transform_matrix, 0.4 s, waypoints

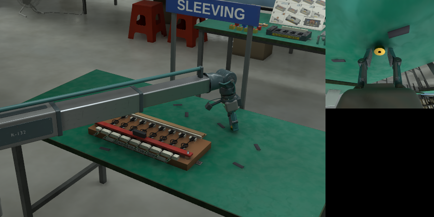R 1125 109 26, 23 -7 -97, 28 96 0, 42. Base. Camera 186 -1218 903, 37 81 -45, 91 -41 1
matrix: -0.931 0.284 0.232 1.125 0.275 0.959 -0.070 0.109 -0.242 -0.002 -0.970 0.026; gripper: 0.042
base: 0.000 0.000 0.000

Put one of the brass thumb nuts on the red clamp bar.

matrix: -0.930 0.285 0.231 1.124 0.276 0.959 -0.070 0.109 -0.242 -0.002 -0.970 0.049
